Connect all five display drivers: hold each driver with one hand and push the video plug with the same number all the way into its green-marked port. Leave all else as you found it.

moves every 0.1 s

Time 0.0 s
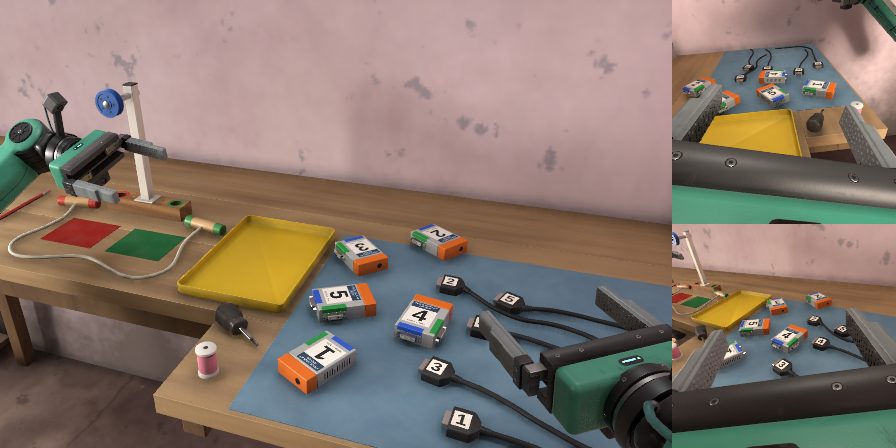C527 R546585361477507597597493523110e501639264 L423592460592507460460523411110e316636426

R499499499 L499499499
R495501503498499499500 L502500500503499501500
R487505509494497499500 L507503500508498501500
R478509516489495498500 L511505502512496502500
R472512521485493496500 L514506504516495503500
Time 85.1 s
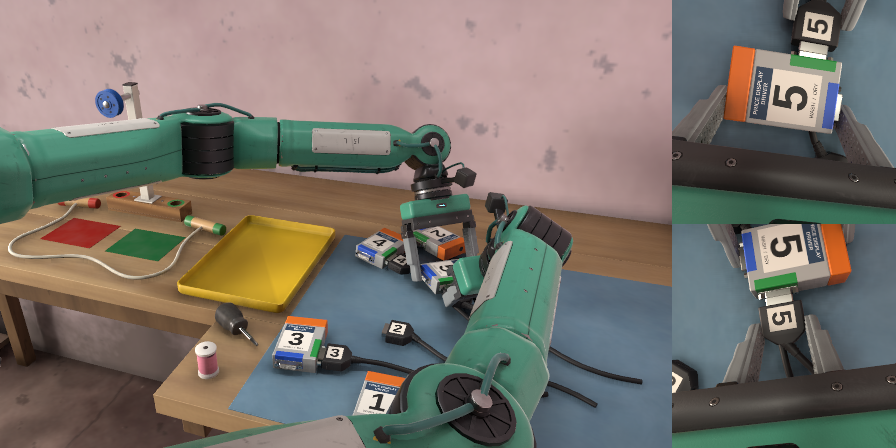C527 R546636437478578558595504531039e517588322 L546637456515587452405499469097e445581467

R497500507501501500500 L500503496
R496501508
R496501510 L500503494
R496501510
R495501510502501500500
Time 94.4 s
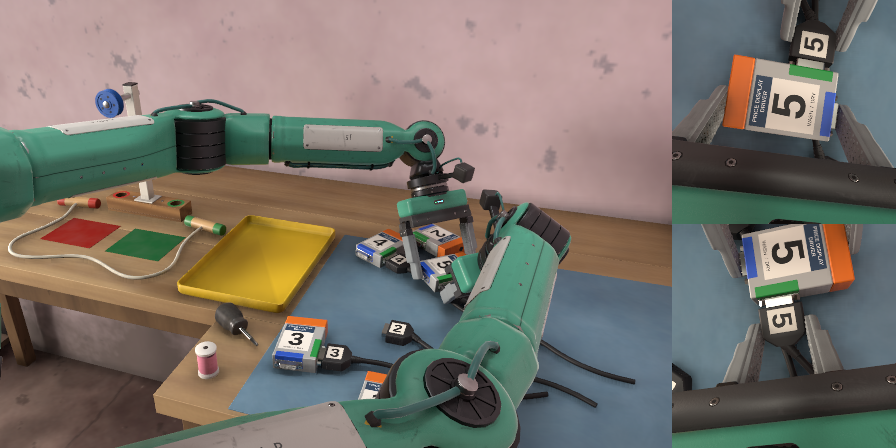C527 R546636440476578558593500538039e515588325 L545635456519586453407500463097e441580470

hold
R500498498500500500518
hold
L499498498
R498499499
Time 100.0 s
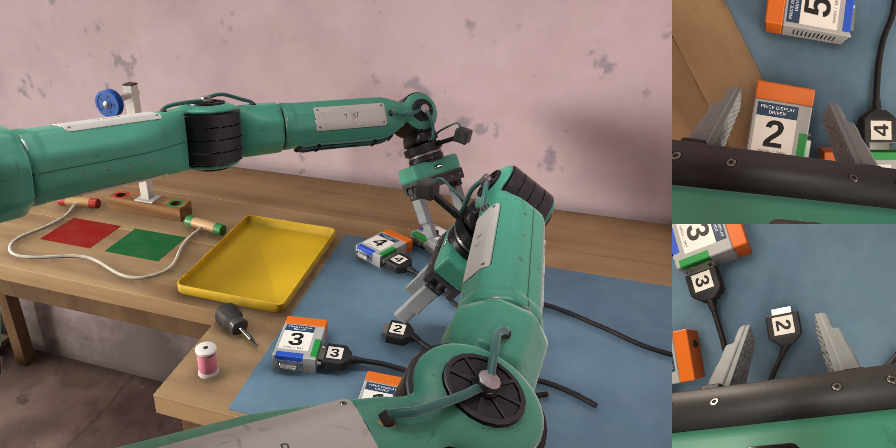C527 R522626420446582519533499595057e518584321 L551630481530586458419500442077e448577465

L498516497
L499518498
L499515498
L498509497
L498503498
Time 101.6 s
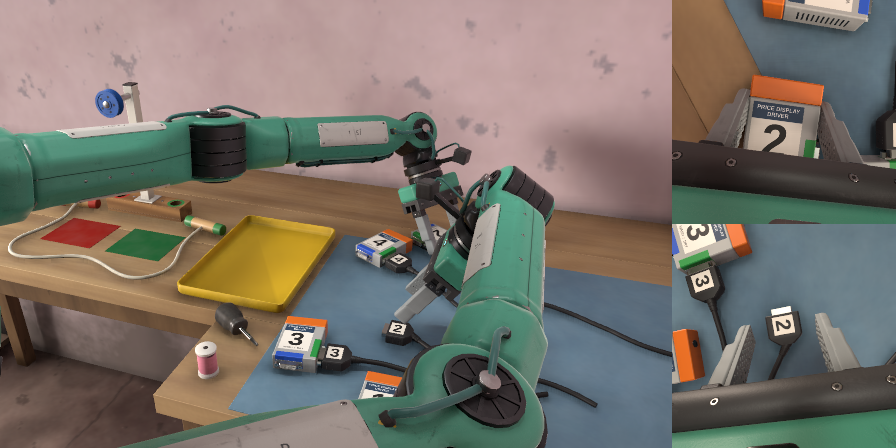C527 R522626419446582519533499595057e518584321 L551638481530586458418500442060e450581463

hold
L498499498500500500500
L498495498
L498480498
L497463498500499500500
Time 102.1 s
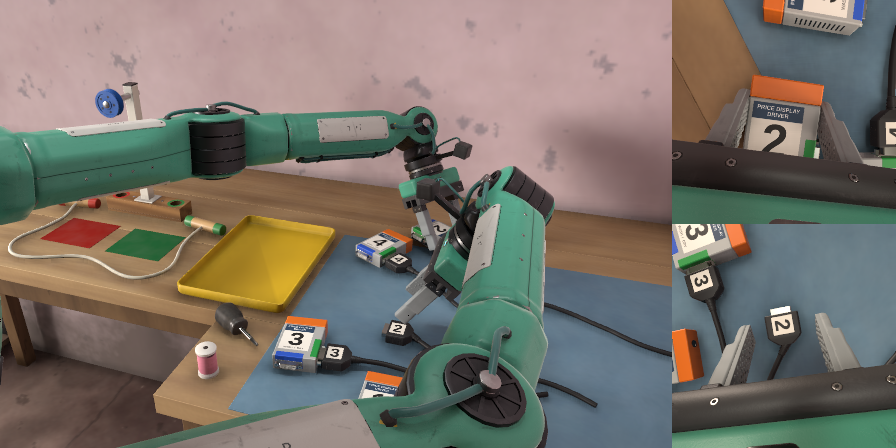C527 R522626420446582519533500595057e518584321 L551633481530586458419500442060e449580464

L493461495500495500500
L489470490500490500500e472486525
L485482487500486500500e463492527
L482489485500482500500e461494526
L481491484499481500500
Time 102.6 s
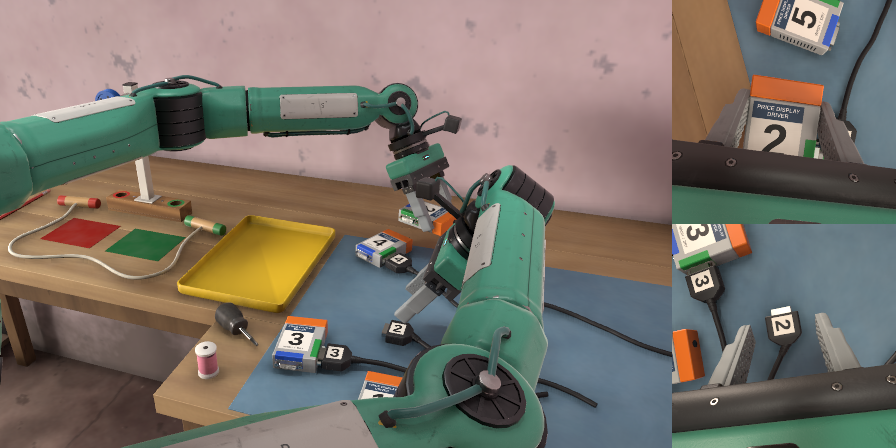C527 R522626420446582519533499595057e518584321 L544622476539586467435500424060e432573477

L480493483499481500500
L481493483499481500500
L480494483500480500500
L481495483500480500500
L481496484500481500500
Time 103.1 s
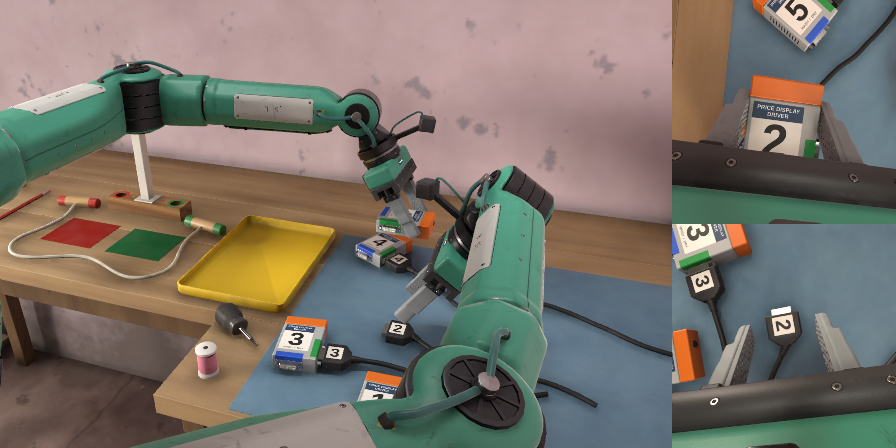C527 R522626419446582519533499595057e518584321 L534620467548586483466501406060e415568485

L481497484499481500500
L481497484499481500500
L481499484500481501500
L481500484500480501500
L482501483500480501500
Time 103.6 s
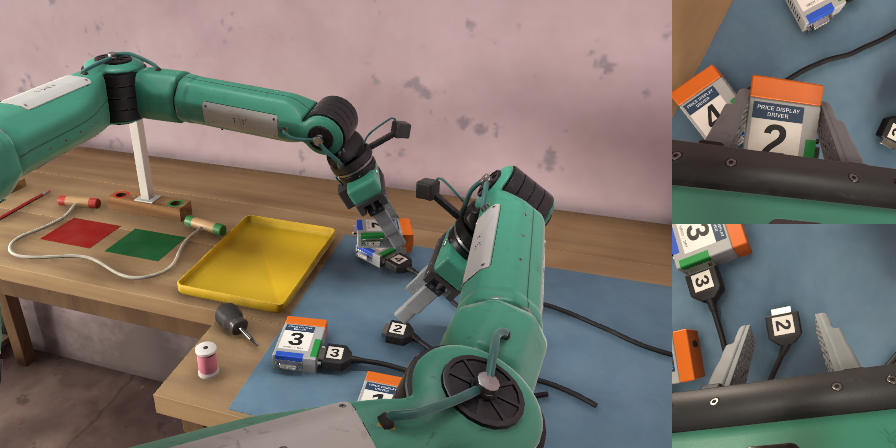C527 R522626419446582519533499595057e518584321 L524620460551586501502500400060e407565488

L481502484500480500500
L481502485500480500500
L481503484500480501500
L481505483500480501500
L482508484500481500500
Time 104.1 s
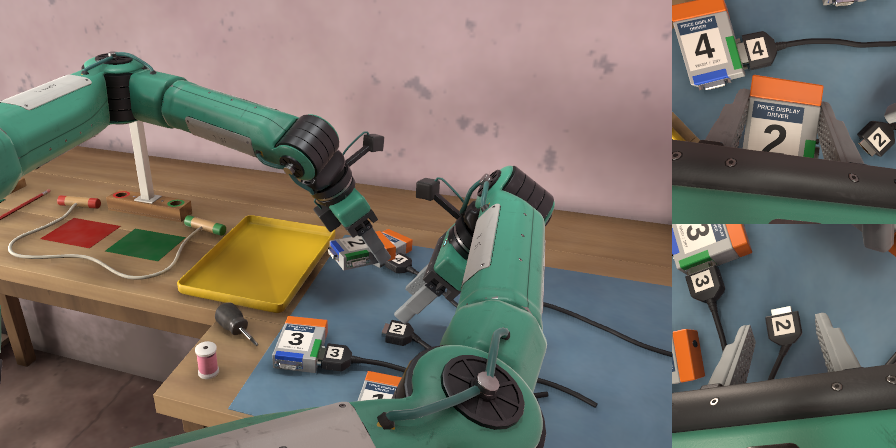C527 R522626419446582519533499595057e518584322 L514623452548586520538501407060e407565488

L482510485500482500500
L484510487500484501500
L487509489500487501500e511501497
L491509492500490500500
L495517494
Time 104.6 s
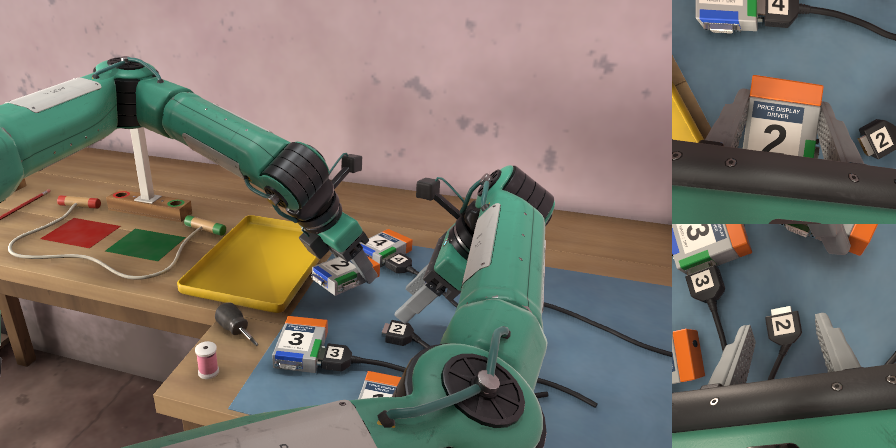C527 R522626419446582519533499595057e518584322 L508629447542586531559500419060e412566487

L498525497
L499524499
L499516499
L499506499500500500500
hold
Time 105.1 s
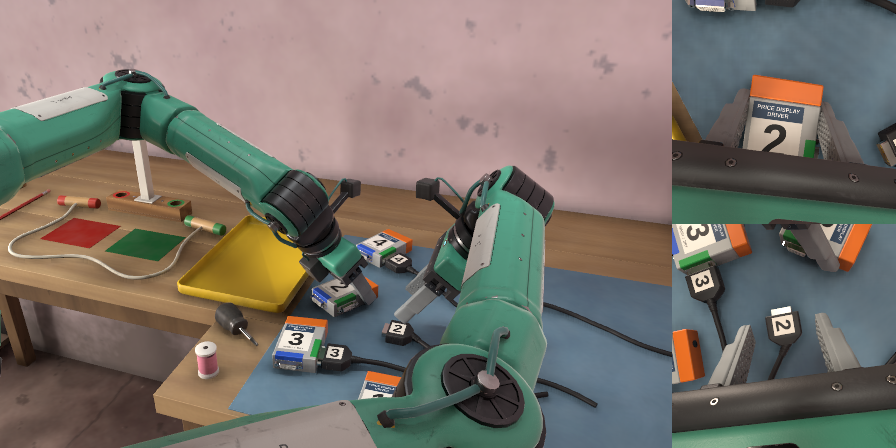C527 R522626419446582519533499595057e518584322 L508638447541586531559500419060e413571486

hold
hold
L499501499499500500517
hold
hold
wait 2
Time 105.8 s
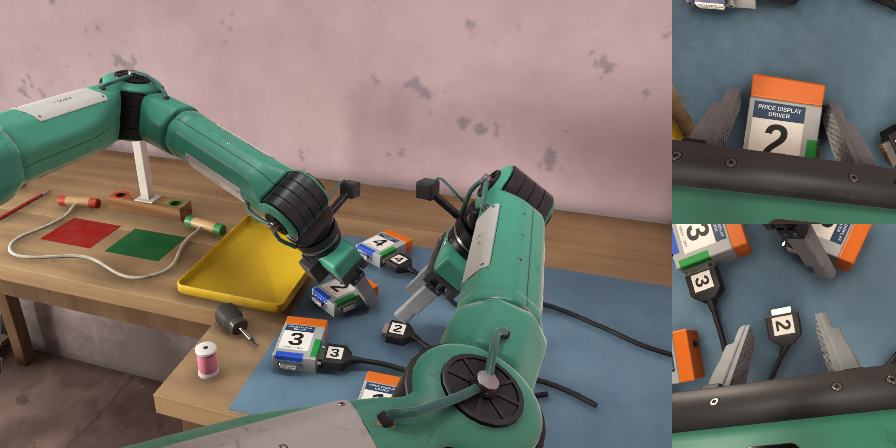C527 R522626420446582519533499595057e518584322 L507638447541586530559500419077e413572486

hold
hold
hold
L501498499
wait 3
L499486499
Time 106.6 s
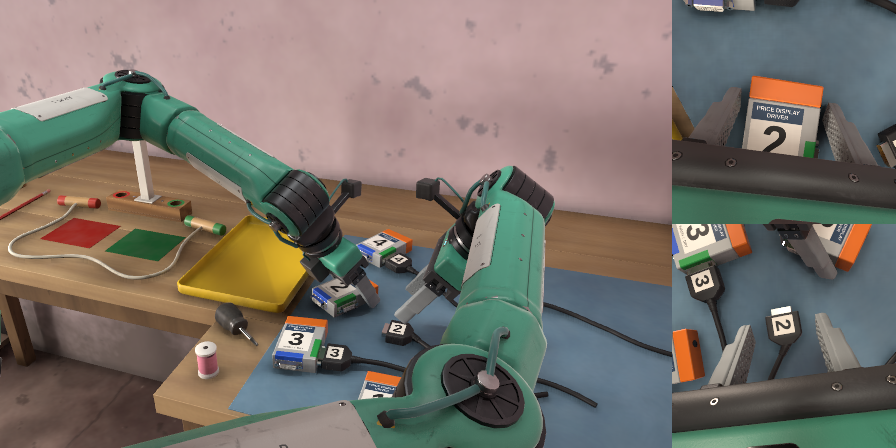C527 R522626419446582519533499595057e518584322 L508638447541586530559500419077e413572486

L499474499e500487501
L499474498501504500500
L498482498501510500533
L498491498500515500500
L497496498500517499500
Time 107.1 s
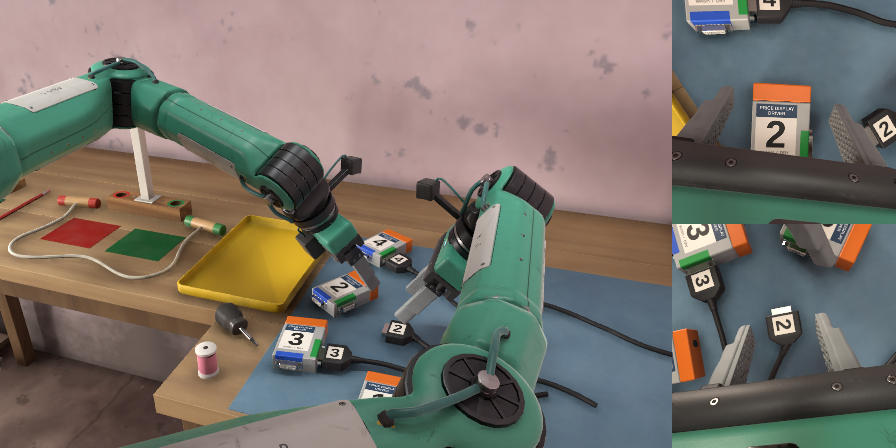C527 R522626419446582519533499595057e518584322 L507628446545586525548500412100e408567487

L497498497500519499500
L497498497501520499500
L497498497500519499500
L497498498500519499500e484498503
L497498498500519499500
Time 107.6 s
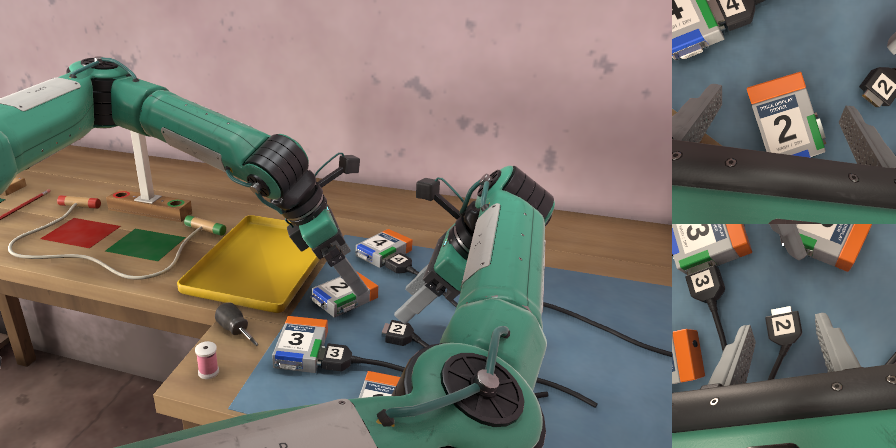C527 R522626419446582519533499595057e518584322 L506628446552585508515500401110e399567490

L497498497500519499500
L496499497500519499500
L497498498500519499500
L497499498500519499500
L497499498500519499500
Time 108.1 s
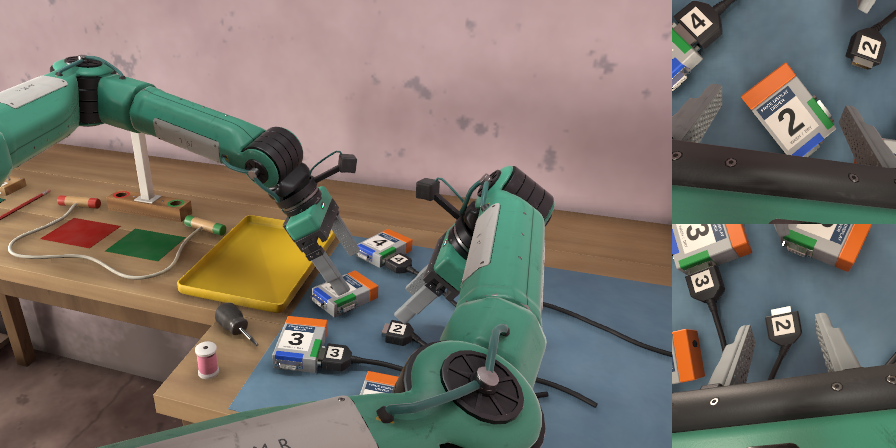C527 R522626420446582519533499595057e518583322 L504628445552584489479500402110e392567491

L497499497500519499500
L497498498500520499500
L497499497500520499500
L497500497500519500500
L497500497500519500500e505501500
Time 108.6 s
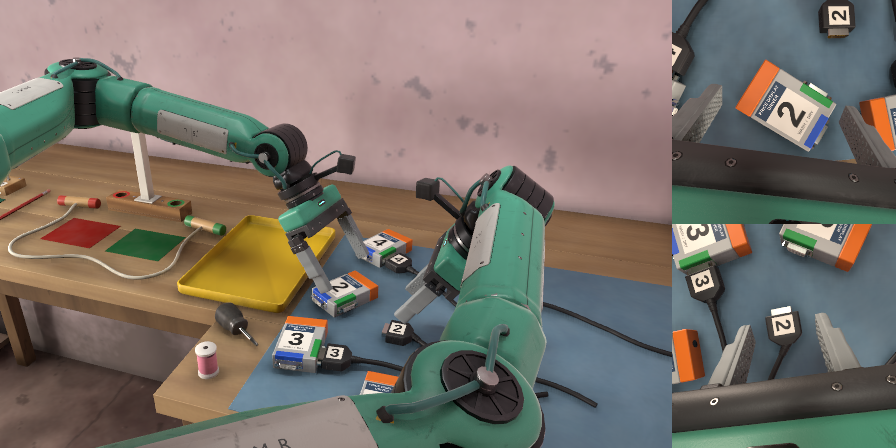C527 R522626420446582519533499595057e518583322 L503628444546584471446500416110e390568491

L497499498500519499500
L497499498500518499500
L497499498499516500500
L498499498499512500500
L498499498500509499500
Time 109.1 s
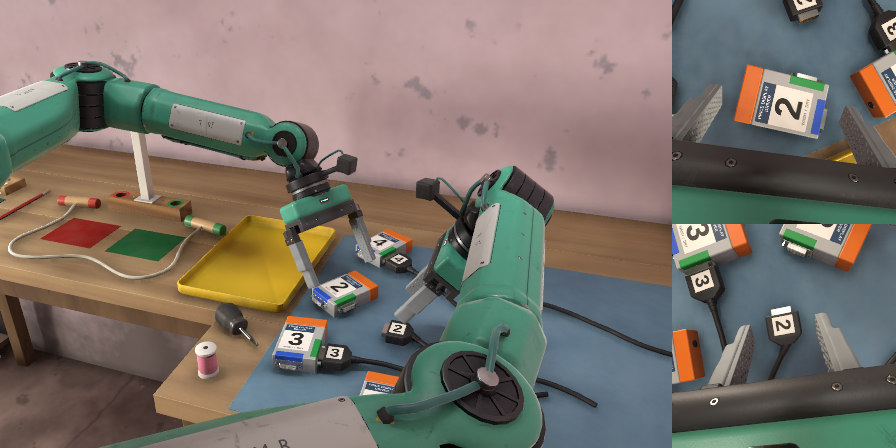C527 R522626420446582519533499595057e518583322 L502628444536583457424500436110e392569491

hold
L499499499500502500500
hold
hold
R498510497499499499500 L499504499
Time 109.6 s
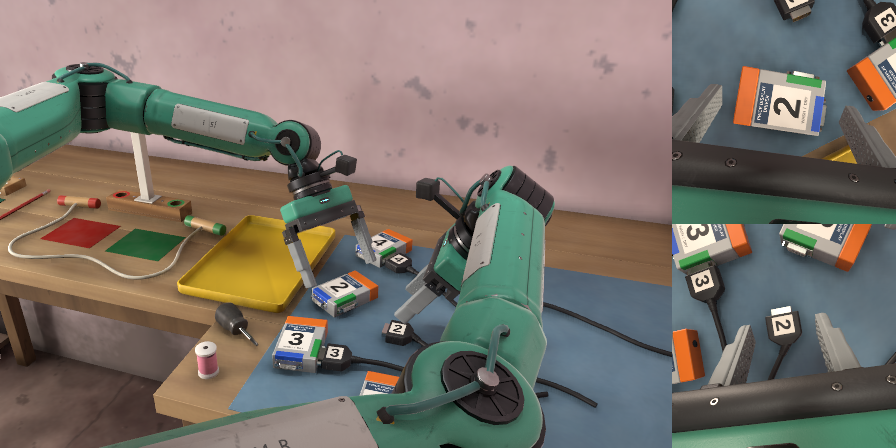C527 R522626419446582519533499595057e518583322 L501628444534583455420500440110e393570491

R497520495498498497500 L498511499501501500500
R498523496 L498516499
R499521498 L499518499
R499516499 L499515499500500500500
R499509499 L499510499
